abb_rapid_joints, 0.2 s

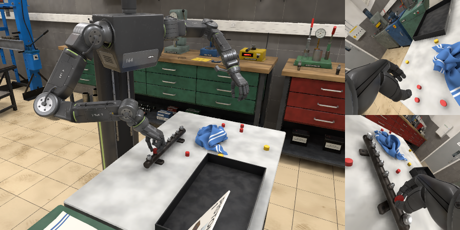R joints 0 42 -33 123 38 -58 -6, 364 -127 60, -1 -1 -100, 64 77 -1, 10, tips 13 27 104, 20 49 105, 5 50 105, -9 36 47, -18 36 43. L joints 100 95 -125 124 56 -35 29, 405 361 173, 0 0 -100, -97 26 0, 30, tips 13 -18 104, 18 -61 105, 4 -61 105, -10 -61 102, -23 -62 92. Torso joints 815. Base. Camera 1074 -710 603, -66 63 -40, 69 73 1
T_ROB_R: MoveAbsJ [-0.3,42.1,-33.4,122.5,37.5,-58.4,-5.8], vmax, fine, tool0;
T_ROB_R: g_MoveTo 10.2;
T_ROB_R: Set_thumb [13.1,27.0,104.1];
T_ROB_R: Set_index [19.9,49.5,105.2];
T_ROB_R: Set_middle [5.3,50.1,105.2];
T_ROB_R: Set_ring [-8.6,36.2,46.7];
T_ROB_R: Set_little [-18.2,35.5,42.7];
T_ROB_L: MoveAbsJ [100.1,95.4,-125.4,124.4,56.3,-35.3,28.5], vmax, fine, tool0;
T_ROB_L: g_MoveTo 30.1;
T_ROB_L: Set_thumb [12.7,-18.0,104.4];
T_ROB_L: Set_index [17.6,-60.6,105.3];
T_ROB_L: Set_middle [3.5,-60.8,104.9];
T_ROB_L: Set_ring [-10.4,-61.4,102.2];
T_ROB_L: Set_little [-23.1,-62.3,91.9];
Set_torso [815.5];
Set_base [0.0,0.0,0.0];

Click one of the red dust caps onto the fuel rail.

T_ROB_R: MoveAbsJ [-0.2,42.3,-33.3,123.0,37.6,-58.8,-5.5], vmax, fine, tool0;
T_ROB_R: g_MoveTo 0.0;
T_ROB_R: Set_thumb [13.1,33.0,103.1];
T_ROB_R: Set_index [19.0,45.0,104.1];
T_ROB_R: Set_middle [5.3,47.0,104.2];
T_ROB_R: Set_ring [-8.7,36.2,47.7];
T_ROB_R: Set_little [-17.6,34.7,43.5];
T_ROB_L: MoveAbsJ [100.1,95.5,-125.4,124.5,56.2,-35.3,28.5], vmax, fine, tool0;
T_ROB_L: Set_thumb [12.6,-18.0,103.9];
T_ROB_L: Set_index [17.6,-61.1,105.4];
T_ROB_L: Set_ring [-10.4,-61.3,102.3];
